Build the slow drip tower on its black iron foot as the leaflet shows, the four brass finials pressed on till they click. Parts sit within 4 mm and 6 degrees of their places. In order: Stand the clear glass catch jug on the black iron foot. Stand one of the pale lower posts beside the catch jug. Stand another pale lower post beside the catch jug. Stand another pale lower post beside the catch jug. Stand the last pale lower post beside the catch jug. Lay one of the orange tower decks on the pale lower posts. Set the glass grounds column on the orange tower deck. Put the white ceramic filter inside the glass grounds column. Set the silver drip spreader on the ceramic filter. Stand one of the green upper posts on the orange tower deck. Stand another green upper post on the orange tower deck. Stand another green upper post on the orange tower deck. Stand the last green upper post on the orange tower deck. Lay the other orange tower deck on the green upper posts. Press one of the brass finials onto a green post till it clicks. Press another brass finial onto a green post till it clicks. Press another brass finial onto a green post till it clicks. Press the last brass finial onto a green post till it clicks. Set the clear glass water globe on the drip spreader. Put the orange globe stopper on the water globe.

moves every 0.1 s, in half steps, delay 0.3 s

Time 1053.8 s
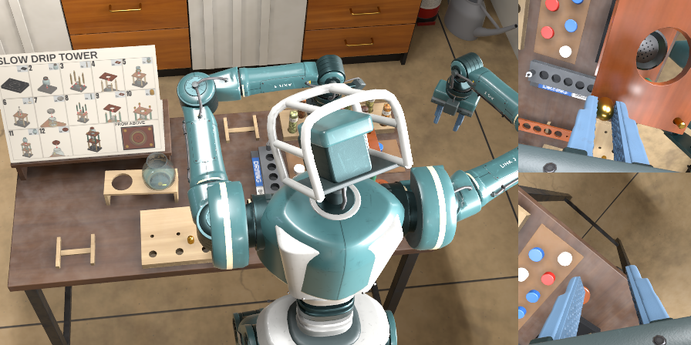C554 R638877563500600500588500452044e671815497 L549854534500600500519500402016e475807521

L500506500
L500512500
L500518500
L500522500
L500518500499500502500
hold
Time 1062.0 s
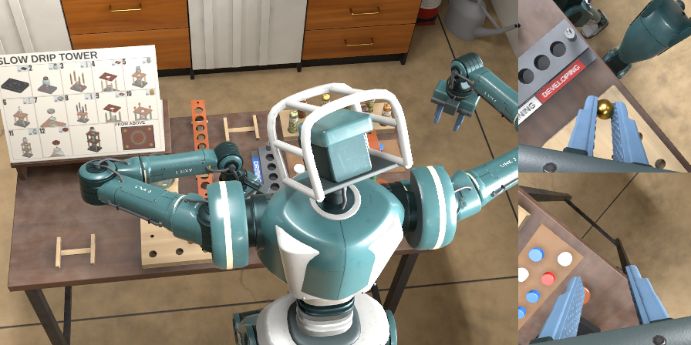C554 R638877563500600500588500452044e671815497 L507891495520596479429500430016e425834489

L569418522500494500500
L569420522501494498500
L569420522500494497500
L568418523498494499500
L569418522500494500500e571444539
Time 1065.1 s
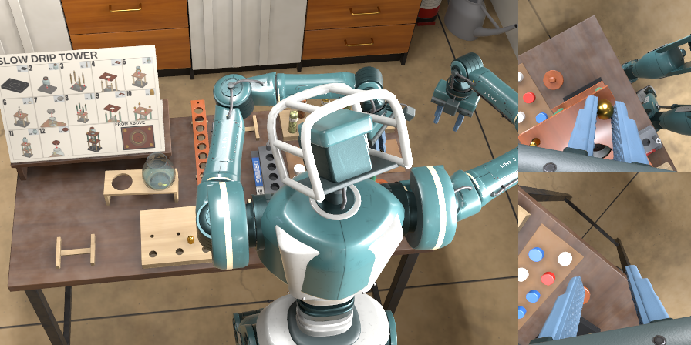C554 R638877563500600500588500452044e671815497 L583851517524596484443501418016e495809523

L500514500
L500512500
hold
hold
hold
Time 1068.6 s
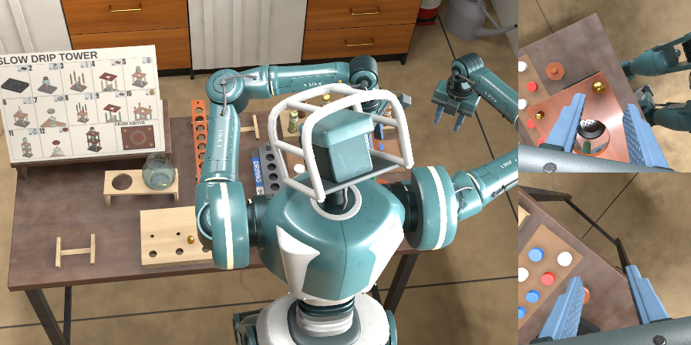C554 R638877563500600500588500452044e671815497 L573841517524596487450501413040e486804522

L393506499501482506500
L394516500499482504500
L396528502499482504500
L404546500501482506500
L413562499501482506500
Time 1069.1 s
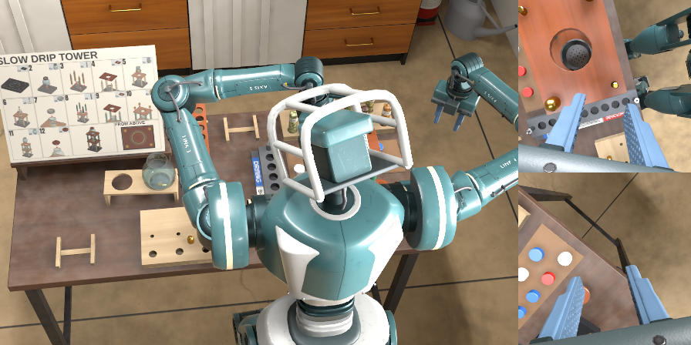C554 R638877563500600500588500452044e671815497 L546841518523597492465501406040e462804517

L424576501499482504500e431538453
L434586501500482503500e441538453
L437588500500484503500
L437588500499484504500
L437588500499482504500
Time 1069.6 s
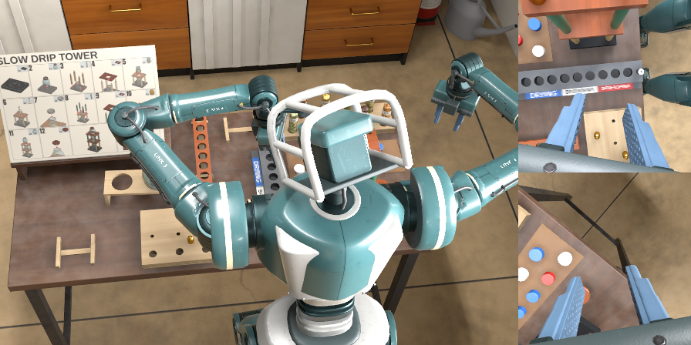C554 R638877563500600500588500452044e671815497 L521857518521598496482500402040e438813505

L437588500500482503500
L438588499502482504500
L439586501501482506500
L439586501499484504500
L439586501500484503500e479518454
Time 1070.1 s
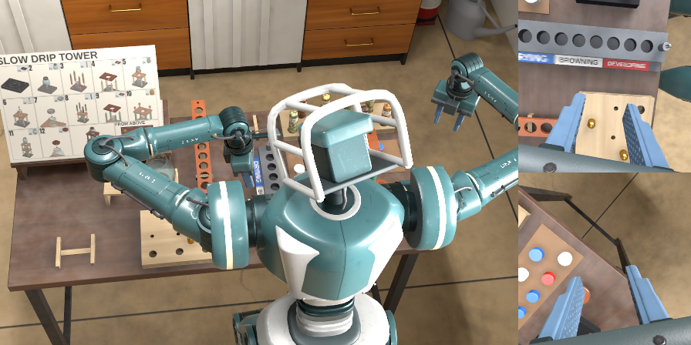C554 R638877563500600500588500452044e671815497 L504883519519598500499500400040e425825491

L443580499500484503500
L447570500500484503500
L463552499499490502500
L477532500499494502500
L490514500
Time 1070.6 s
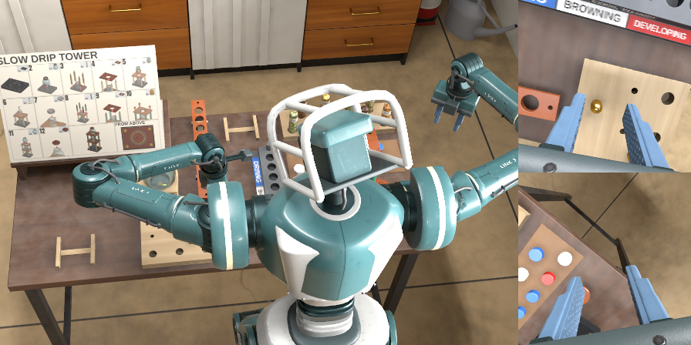C554 R638877563500600500588500452044e671815497 L487906519516599502514500401040e418832478

hold
L500500500
hold
L500502500
L499510502
L499522502
L497532500
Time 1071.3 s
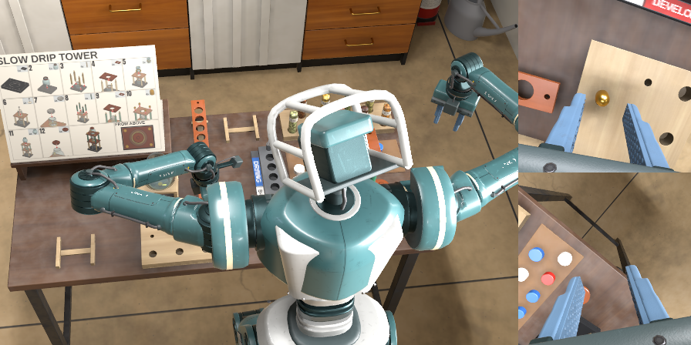C554 R638877563500600500588500452044e671815497 L483912519515599502519500402040e417834475

L497538500
L499534502
L501526498
L500514500
hold
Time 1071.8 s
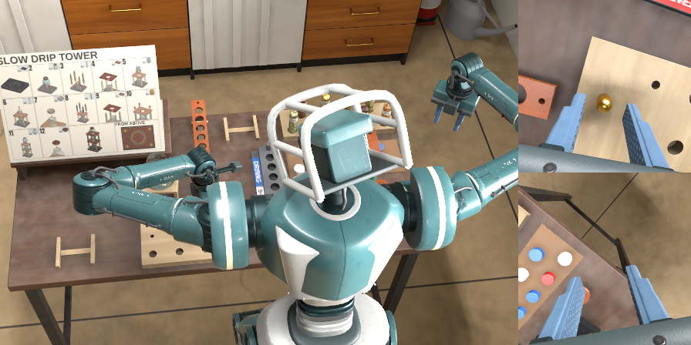C554 R638877563500600500588500452044e671815497 L482919519514599502518500402040e418837476

hold
hold
L501500498500500500460
hold
L500500500
hold
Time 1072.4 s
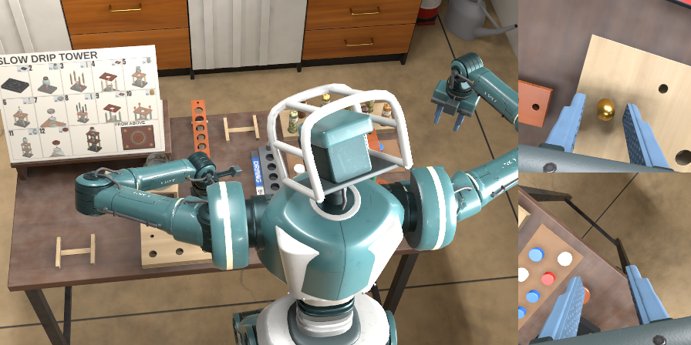C554 R638877563500600500588500452044e671815497 L482922519515599502518500402039e419839476

hold
hold
L500492500
L500480500
L510462507
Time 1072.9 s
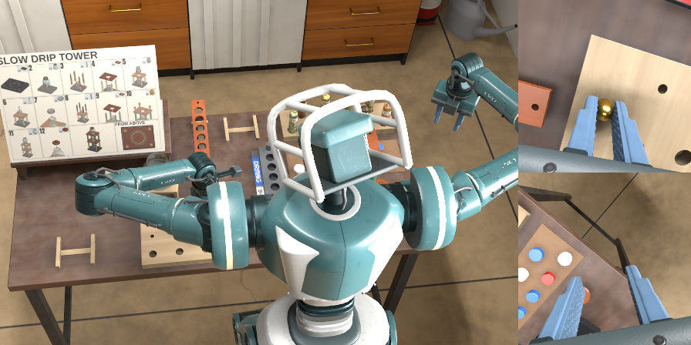C554 R638877563500600500588500452044e671815497 L482923519514599502518500402016e419839476

L528442519
L547432531e516480545
L558430539500500500500
L566428542
L567428543
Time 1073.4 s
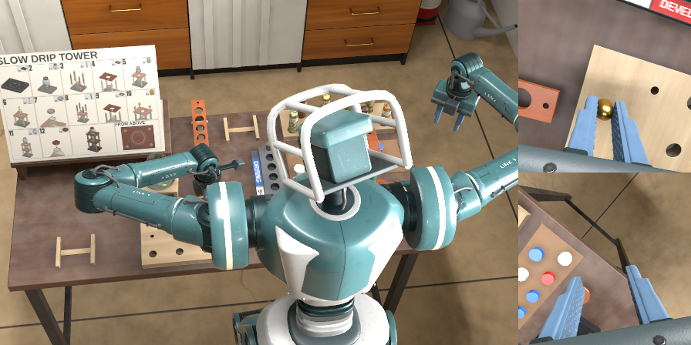C554 R638877563500600500588500452044e671815497 L486912522515599503519500402016e420835481

L569428545
L569428545
L567428543
L567428543
L567430543
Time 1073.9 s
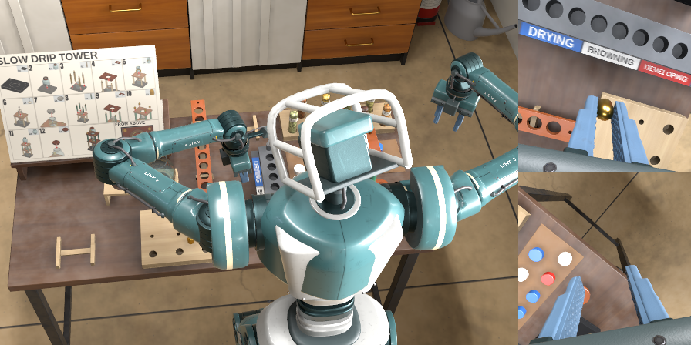C554 R638877563500600500588500452044e671815497 L503894532515599503519500402016e429831496

L567430543e564462551
Re499496502 L569428545e568458546
L569428545
L572432537
L578434529
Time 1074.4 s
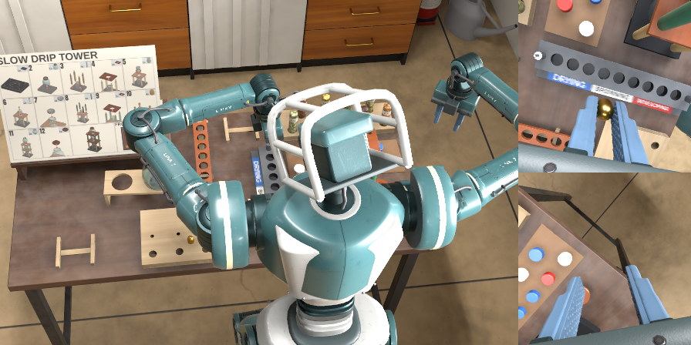C554 R638876564500600500588500452044e671814497 L524872545514599502519500402016e450820514

L585442514
L593454493
L596468475
L597480461
L592486454
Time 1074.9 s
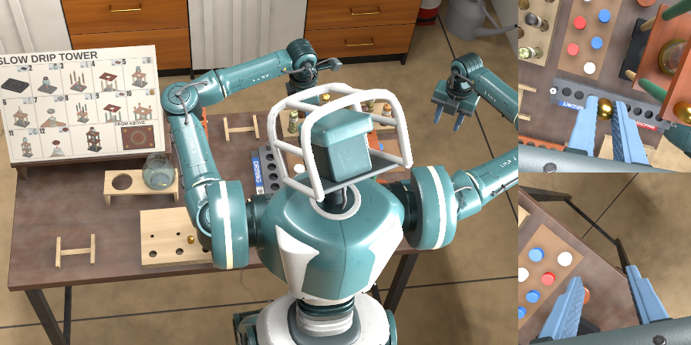C554 R638877564500600500588500452044e671815497 L547854552514599503519500402016e473811522

L585490454
L567492461
L544494475
L524498488
hold
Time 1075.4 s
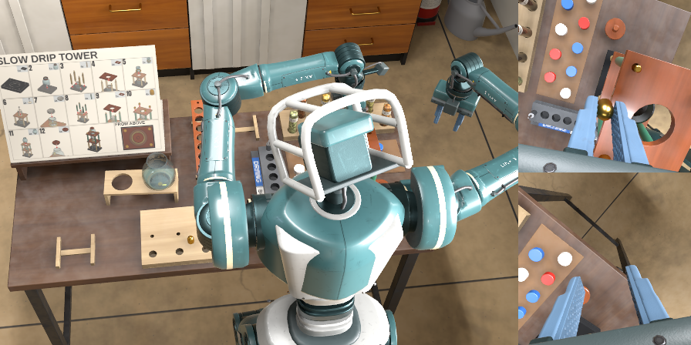C554 R638877563500600500588500452044e671815497 L572849540514599503519500402016e492807523

hold
hold
hold
L509500502
L519502502
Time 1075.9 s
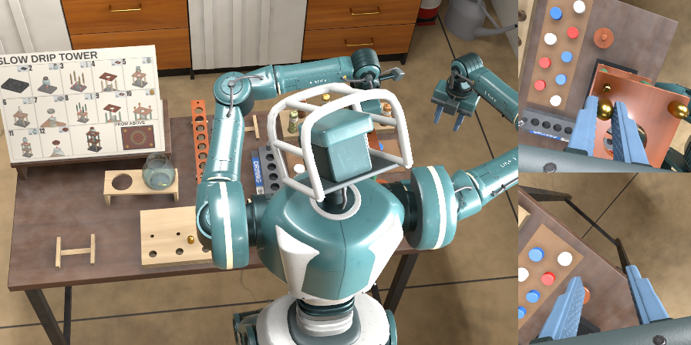C554 R638877563500600500588500452044e671815497 L576849538515599503519500402016e495806522

L519508502
L513510502
L506508502
hold
hold
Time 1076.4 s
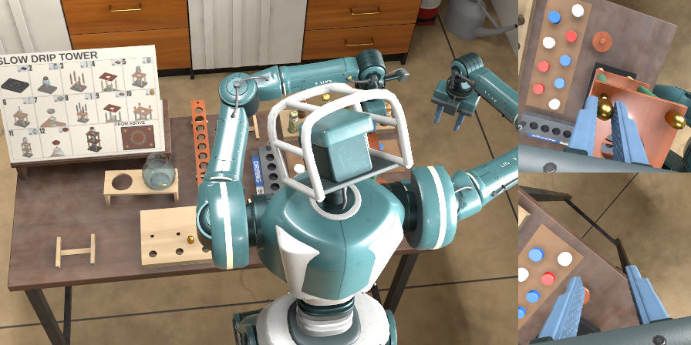C554 R638877563500600500588500452044e671815497 L580850539514599503519501402016e499807522

hold
L500504500
L499508502
L499512502
L500512500
L500512500
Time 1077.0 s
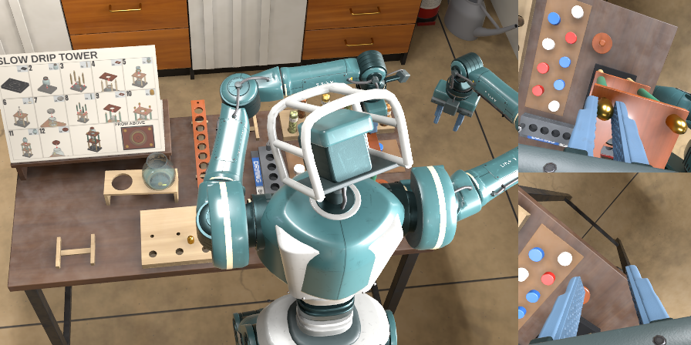C554 R638877563500600500588500452044e671815497 L580851539515599503519500402016e499808522

L500512500
hold
hold
L500508500
L500512500
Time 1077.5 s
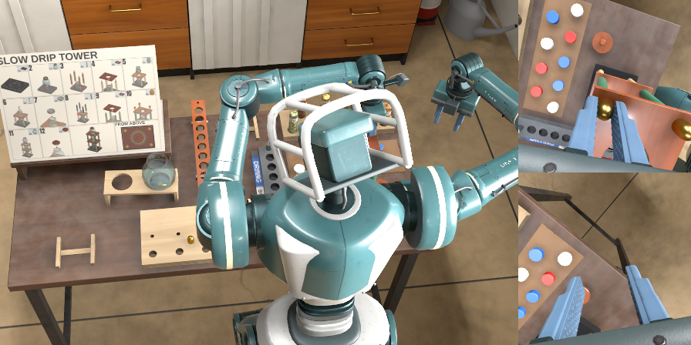C554 R638877563500600500588500452044e671815497 L580854539515599503519501402016e498809522

L500518500
L500522500
L500522500
hold
hold
L498514499
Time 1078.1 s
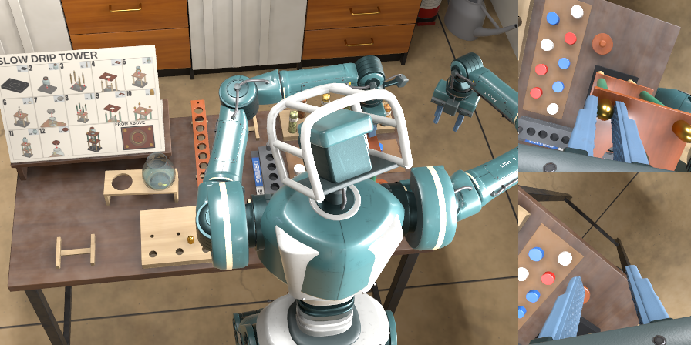C554 R638876563500600500588500452044e671814497 L580855539516599504519501402016e498809523

L498506499
L499498502
L500492500
L500490500
hold
hold
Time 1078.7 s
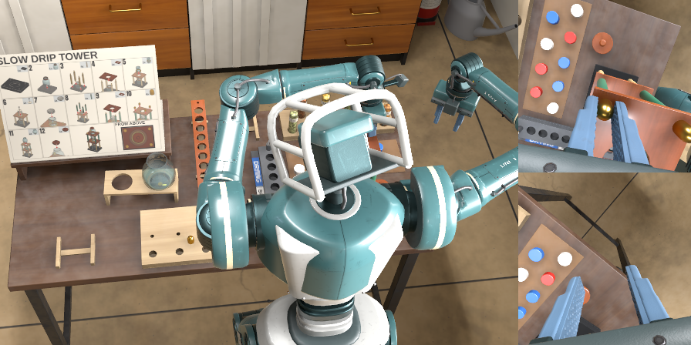C554 R638877564500600500588500452044e671815497 L580854539515599503519500402016e498809523

L500498500
hold
L500504500
L500508500500500500517
hold
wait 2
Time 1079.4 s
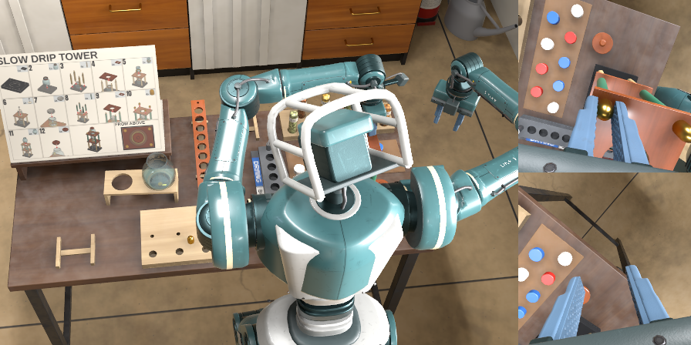C554 R638877563500600500588500452044e671815497 L580854539515599503519501402016e498809522

hold
hold
L500488500
L500472500
L498448499
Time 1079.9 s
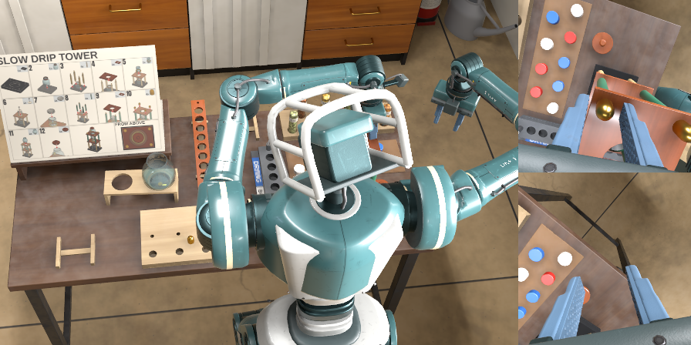C554 R638877563500600500588500452044e671815497 L580855539515599503519501402033e498809523

L491432498500500503507
L456448492
L418476486
L398494486499500502500
L395500483499500504500
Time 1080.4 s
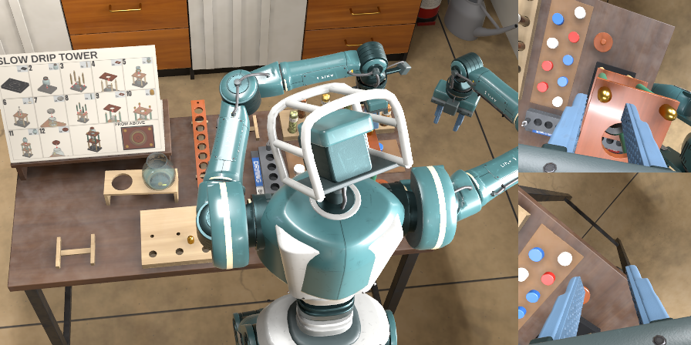C554 R638877563500600500588500452044e671815497 L578843538514599504519501402040e499804521

L396502482499500504500
L393502482498500503500
L393502482498500503500
L394504480499500504500
L396512479498500506500
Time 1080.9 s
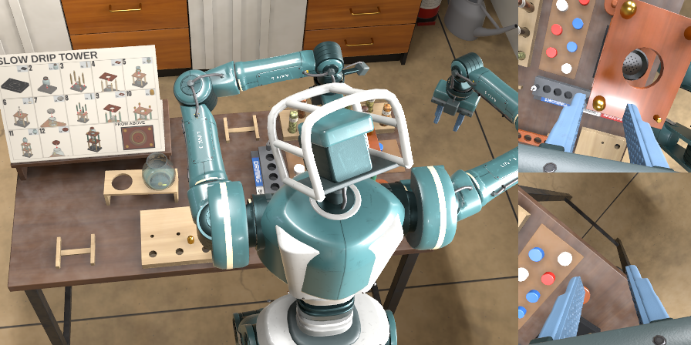C554 R638877563500600500588500452044e671815497 L550841534512599504519501402040e474803520

L400522477
L406538472498500503500
L414554468499500504500
L427566465499500504500e433534447
L436572462498500503500e443534447
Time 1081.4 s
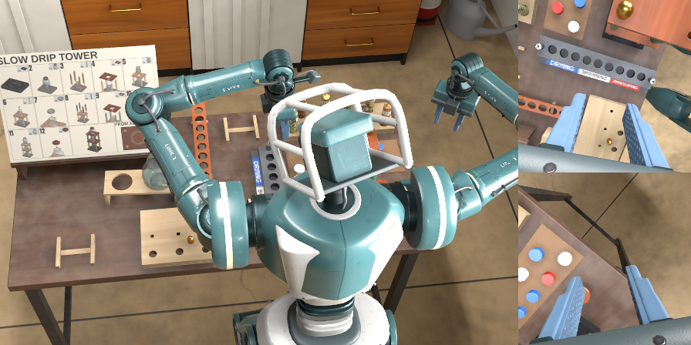C554 R638877563500600500588500452044e671815497 L519846528509600503519501402040e444810508

L441576463498500503500e447536445
L442578464499500504500
L443580462499500504500
L443578462
L442578464498500503500
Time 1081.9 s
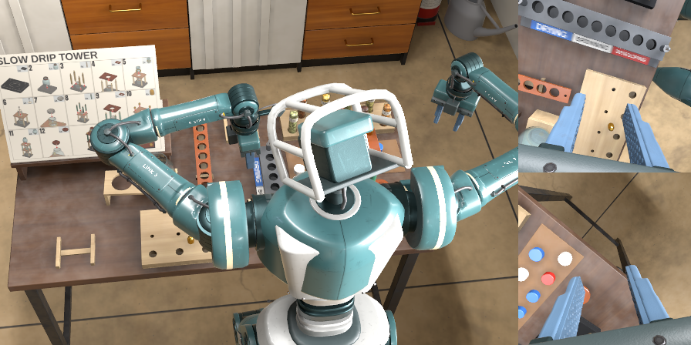C554 R638877563500600500588500452044e671815497 L501866518506600502519501402040e427820493

L443578462499500504500
L443578462
L442578464500500503500
L442578464
L445576463498500503500
